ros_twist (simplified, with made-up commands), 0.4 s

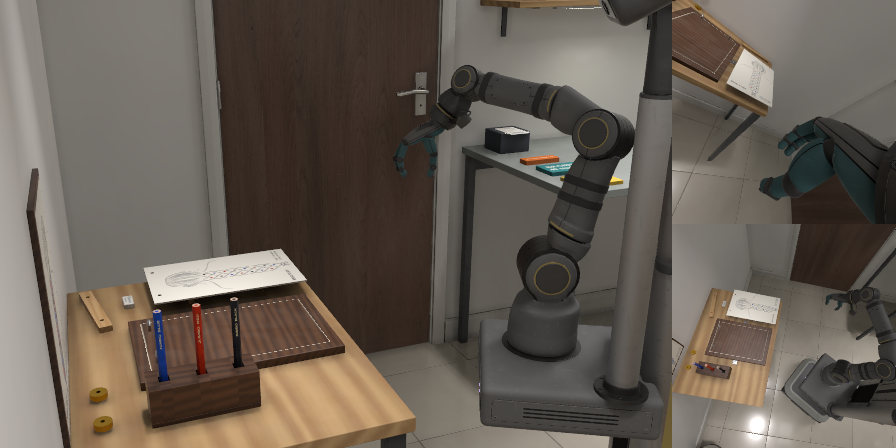R 322 -207 207, 0 0 -100, 100 0 0, 43, tips 13 11 105, 18 67 106, 3 67 105. Base. Camera 225 1333 613, 17 -93 -32, -99 -17 -1

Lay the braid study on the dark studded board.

twist: {linear: {x: 0.000, y: 0.000, z: 0.000}, angular: {x: 0.00, y: 0.00, z: 0.00}}
gripper: {position: 0.017}
thumb: {thumb_x: 0.000, thumb_y: 0.021, thumb_z: 0.000}
index: {index_x: 0.000, index_y: -0.024, index_z: 0.000}
middle: {middle_x: 0.000, middle_y: -0.019, middle_z: 0.000}
cmd_vel: {linear: {x: 0.000, y: 0.000}, angular: {z: 0.000}}
